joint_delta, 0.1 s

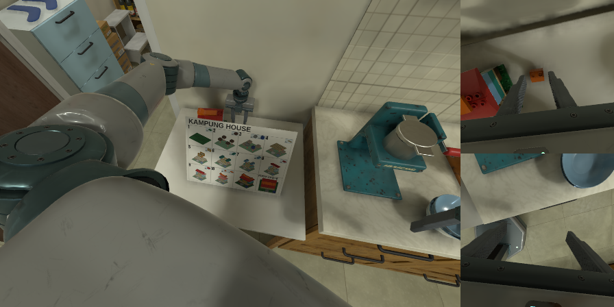R joints 122 64 -137 131 89 -69 61, 443 -360 311, 0 0 -100, 0 -100 0, 128. L joints 66 39 -94 64 81 -64 49, 677 367 45, 0 0 -100, 35 -94 0, 48. Torso joints 829. Base. Head 34 58. Camera 113 38 799, 43 30 -85, 56 -83 0

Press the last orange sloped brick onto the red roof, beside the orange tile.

L500500500500500501499500 B500500500
